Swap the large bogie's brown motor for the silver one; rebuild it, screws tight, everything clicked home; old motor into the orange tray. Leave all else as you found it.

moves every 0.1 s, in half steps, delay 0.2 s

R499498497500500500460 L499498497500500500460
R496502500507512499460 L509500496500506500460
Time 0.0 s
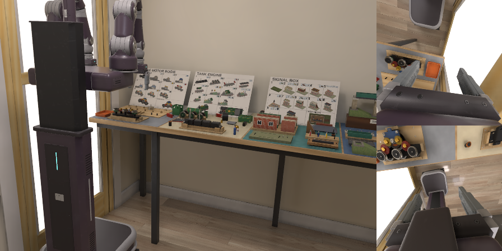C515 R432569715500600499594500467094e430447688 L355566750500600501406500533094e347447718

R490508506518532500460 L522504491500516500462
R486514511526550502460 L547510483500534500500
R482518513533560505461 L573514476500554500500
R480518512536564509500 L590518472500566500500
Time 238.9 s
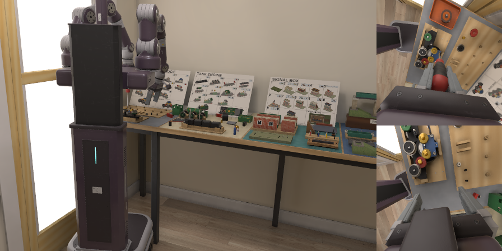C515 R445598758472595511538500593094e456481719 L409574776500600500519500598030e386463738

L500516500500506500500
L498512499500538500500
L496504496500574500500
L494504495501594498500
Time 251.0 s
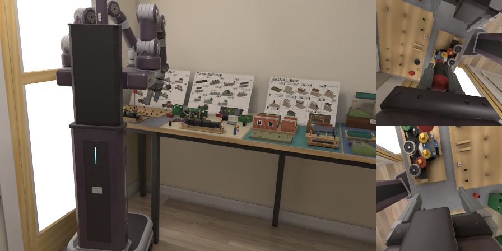C515 R445598758472595511538500593094e456481719 L420575772499600500473500404030e391465736

L500504500499616497500
L500504500499622497500
L501504498498622499500
L501504498500622500500
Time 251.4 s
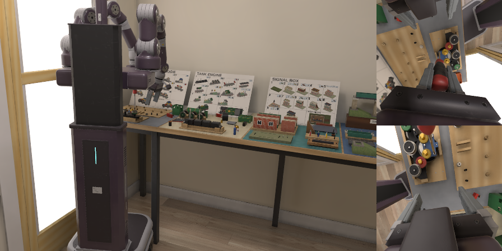C515 R445598758472595511538500593094e456481719 L420575772500600500420500440030e392466736

L501504498501622498500
L499504497501622498500
L499504497501620498500
L500504500500620500500
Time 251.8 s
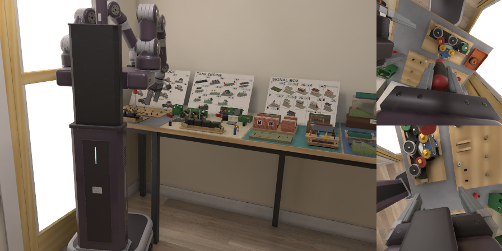C515 R445598758472595511538500593094e456481719 L421575772500600500403500524030e392466736

L500504500500622500500
L498504499501622498500
L499504497501622498500
L499504497501622498500
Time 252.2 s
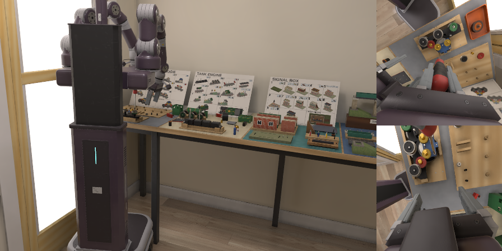C515 R445598758472595511538500593094e456481719 L421575772500600499457500590030e392466736

L499504497501622498500
L498504499502622496500
L498504499502622496500
L498504499502620496500
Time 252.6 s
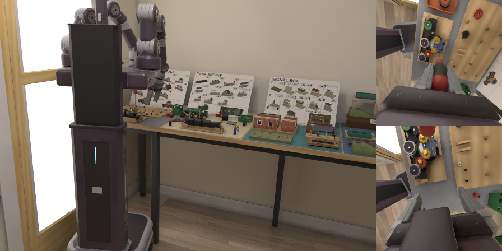C515 R445598758472595511538500593094e456481719 L421575771500600499542501591030e392466736

L498504499502620496500
L498504499502622496500
L498504499502622496500
L500502500502612496500
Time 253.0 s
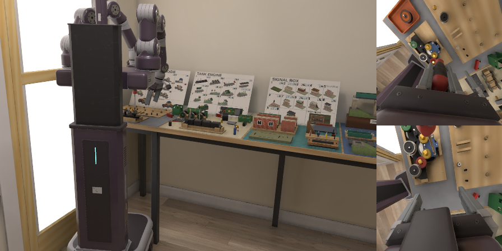C515 R445598758472595511538500593094e456481719 L420575771500600499597501526030e392466736

L500494500502564496500
L502486501501504498500
L502486501503444499500
L499492497502404501500
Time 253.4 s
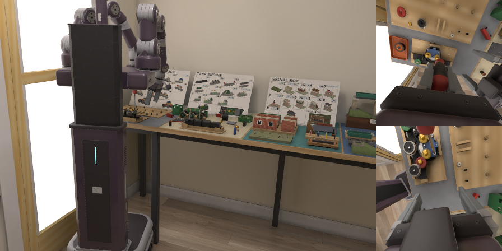C515 R445598758472595511538501593094e456481719 L420575771500600499594500466030e392465736

L500498496502386501500
L499498497502384501500
L500498500500384500500
L500498500500382500500
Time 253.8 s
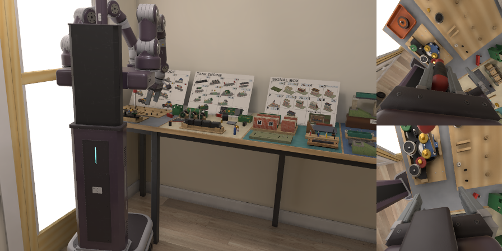C515 R445598758472595511538500593094e456481719 L421574771500600500594500534030e392464735

L498498499500382500500
L498498499501382503500
L498498499501382503500
L498498499502382501500
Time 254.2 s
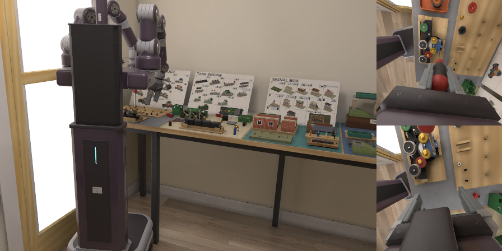C515 R445598758472595511538500593094e456481719 L421574772501600500535500594030e392464735

L498498499500382500500
L498498499500382500500
L497498501502382501500
L496498498502382501500
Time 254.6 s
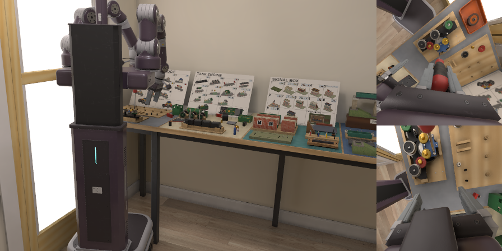C515 R445598758472595511538500593094e456481719 L421574772500600500452500587030e392465735

L496498498500382500500
L496498498500382500500
L496498498502382501500
L497498496502382501500
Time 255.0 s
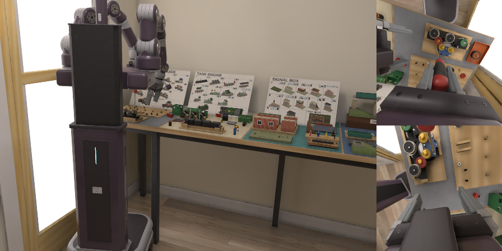C515 R445598758472595511538500593094e456481719 L420574772500600500402500520030e392465735

L499498497502382501500
L499498497502382501500
L497498496502382501500
L497498496501390498500
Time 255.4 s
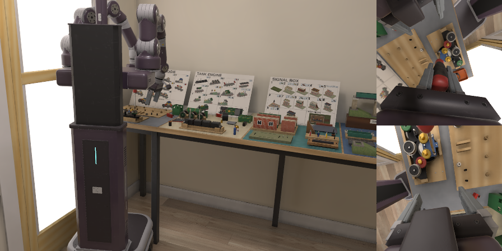C515 R445598758472595511538500593094e456481719 L420574772499600500421499438030e392465735

L496496498501430498500
L498496499500474500500
hold
hold
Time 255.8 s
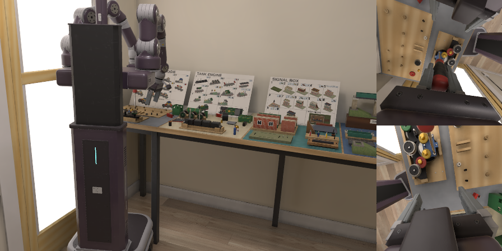C515 R445598758472595511538500593094e456481719 L420574772500600500473500404030e391464735

L496502498
L492506498500498500500
L493510496
L496512498500508500500
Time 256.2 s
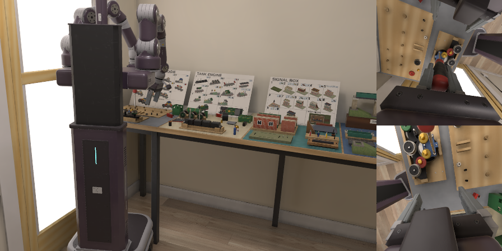C515 R445598758472595511538500593094e456481719 L420574772500600499474499404030e391465735

L500510500500550500500
L500506500500594500500
L501506498500616500500
L501506498500620500500
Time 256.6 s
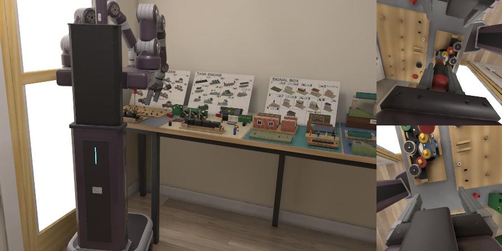C515 R445597758472595511538500593094e456481719 L420575772500600499452499412030e392466736

L499506497498622499500
L498506499498622499500
L498506499498622499500
L499506497500622500500
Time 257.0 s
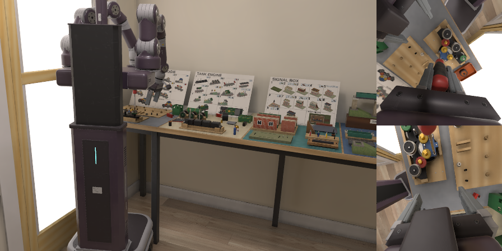C515 R445598758472595511538500593094e456481719 L420575772500600500402499480030e392466736

L499506497501622498500
L499506497501622498500
L499506497500622500500
L499506497500622500500
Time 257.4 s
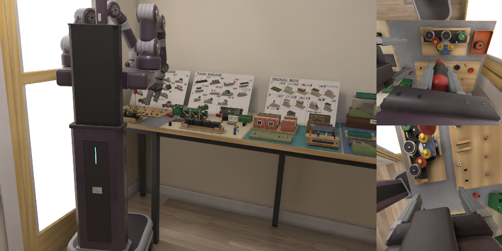C515 R445598758472595511538500593094e456481719 L421575772500600500422500563030e392466736

L497506496501622498500
L497506496501622498500
L496506498503622499500
L496506498503622499500
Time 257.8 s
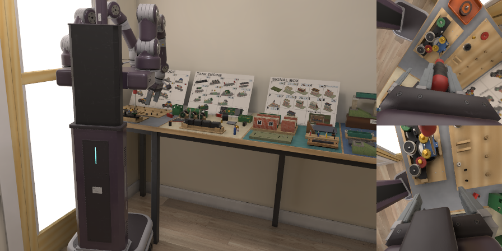C515 R445598758472595511538500593094e456481719 L421575771500600499499501600030e392466736

L496506498501622498500
L498506499501622498500
L498506499501622498500
L498506499501622498500
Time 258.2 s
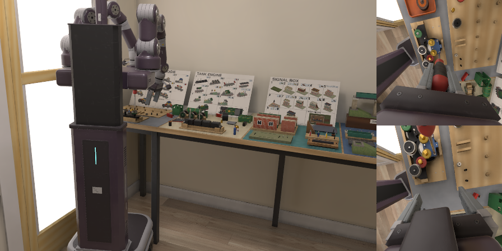C515 R445598758472595511538500593094e456481719 L420575771500600499577501564030e392466736

L496506498502622496500
L496506498502612496500
L498498499
L500490500501502498500
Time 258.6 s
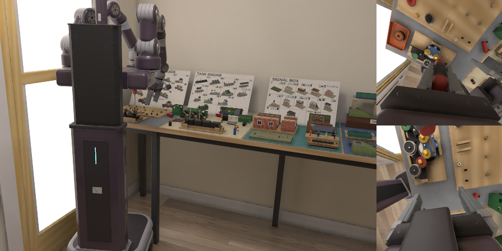C515 R445597758472595511538500593094e456481719 L420576771500600499598500482030e392466736

L502488501503444499500
L500492500503404499500
L499496497502388501500
L499498497499384502500
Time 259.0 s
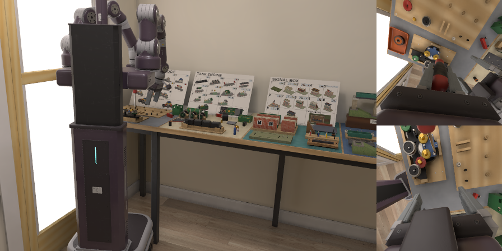C515 R445598758472595511538501593094e456481719 L420574771500600500600500492030e392465735

L501498498499382502500
L500498500502382501500
L499498502502384501500
L498498499502382501500
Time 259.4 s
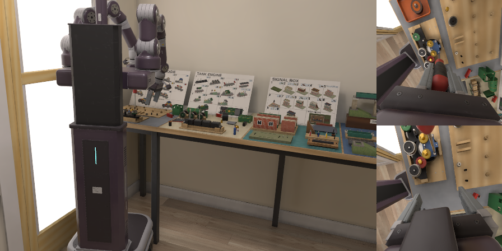C515 R445598758472595511538500593094e456481719 L421574771500600500571500570030e392465735

L498498499500382500500
L498498499500382500500
L497498501500382500500
L497498501502382501500
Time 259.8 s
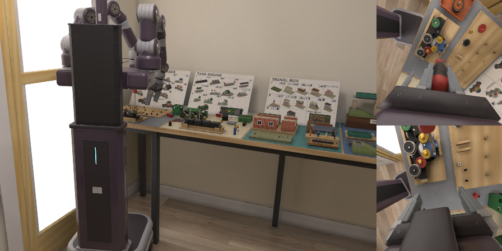C515 R445598758472595511538500593094e456481719 L421574772500600500493500600030e392465735

L496498498502382501500
L496498498500382500500
L496498498500382500500
L496498498500382500500
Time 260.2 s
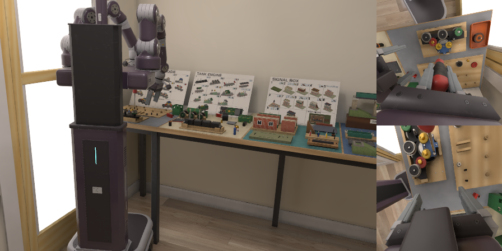C515 R445598758472595511538500593094e456481719 L420574772500600501419499559030e392465735

L497498496502382501500
L497498496502382501500
L497498496500382500500
L497498496500382500500
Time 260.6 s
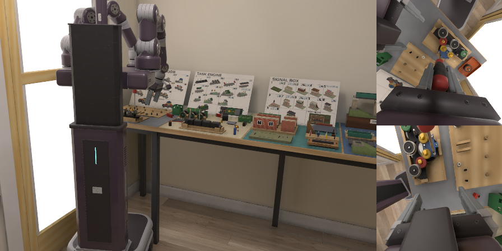C515 R445598758472595511538500593094e456481719 L420574772499600500403499477030e392465736

L499498497502382501500
L499498497502390501500
L499498497500430500500
L496498498500474500500
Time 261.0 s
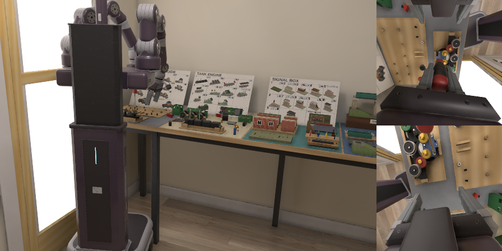C515 R445598758472595511538500593094e456481719 L420574772499600500454500411030e391465736

hold
hold
L498506499500498500500
L498512499500506500500
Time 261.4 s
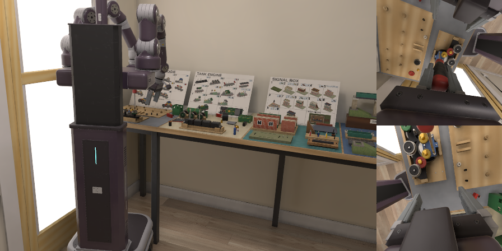C515 R445598758472595511538500593094e456481719 L420574772500600499473499404030e391465736

L498510499501548498500
L498504499501594498500
L500504500500616500500
L502504501500622500500
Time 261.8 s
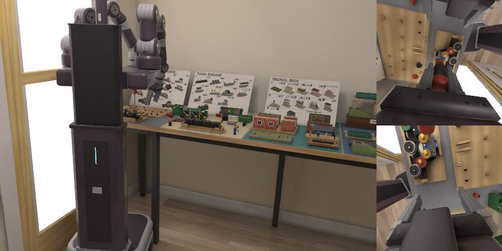C515 R445597758472595511538500593094e456481719 L420576772500600500453500412030e392466736

L501504498500622500500
L501504498501622498500
L499504497501622498500
L498504499501622498500
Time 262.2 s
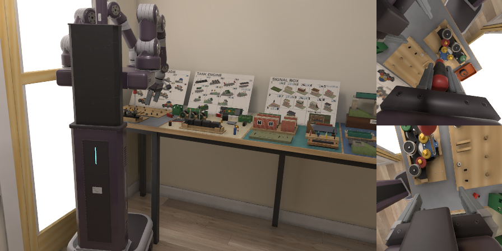C515 R445598758472595511538500593094e456481719 L420576772499600500402499480030e392466736

L500504500500622500500
L501504498500622500500
L499504497501622498500
L499504497501622498500
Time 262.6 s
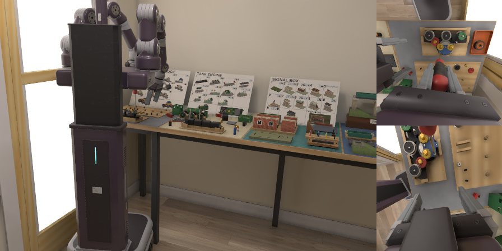C515 R445598758472595511538500593094e456481719 L421576772500600499422500563030e392466736

L499504497501620498500
L499504497501622498500
L499504497501622498500
L498504499502622496500
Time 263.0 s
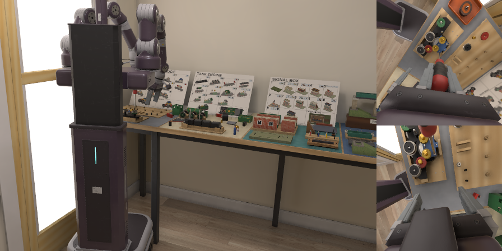C515 R445598758472595511538500593094e456481719 L421576772500600499499501600030e392466736

L496504498502622496500
L496504498502622496500
L498504499504622497500
L498504499504622497500
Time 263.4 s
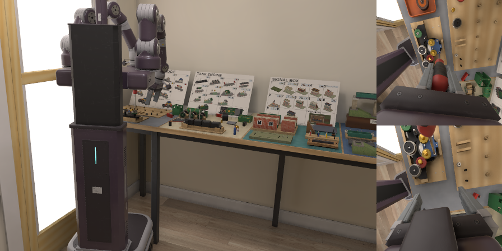C515 R445598758472595511538500593094e456481719 L421576771500600499577501564030e392466736

L498504499502622496500
L498502499502612496500
L500496500501562498500
L502488501503504499500
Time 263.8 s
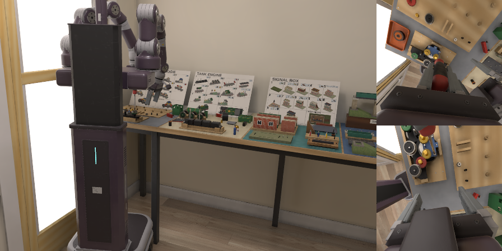C515 R445598758472595511538500593094e456481719 L420576771500600499598500482030e392466736

L502486501503446499500
L499492497503404499500
L499496497500386500500
L501498498500382500500
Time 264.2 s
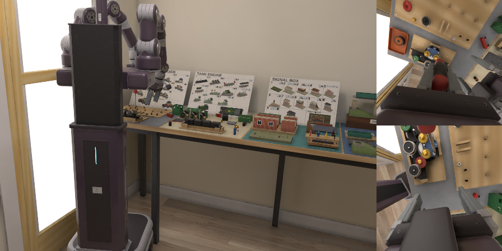C515 R445598758472595511538501593094e456481719 L421574771500600500600500492030e392465735

L500498500502382501500
L500498500502384501500
L498498499500384500500
L498498499499382502500
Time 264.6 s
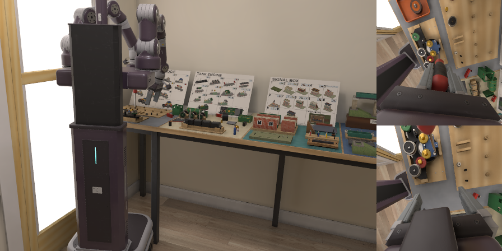C515 R445598758472595511538500593094e456481719 L421574771500600500571499570030e392465735

L497498501499382502500
L499498502502382501500
L498498499502382501500
L496498498500382500500
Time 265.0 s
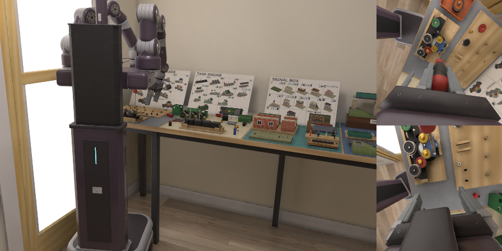C515 R445598758472595511538500593094e456481719 L421574772500600500493500600030e392465735

L496498498500382500500
L496498498502382501500
L496498498502382501500
L496498498500382500500
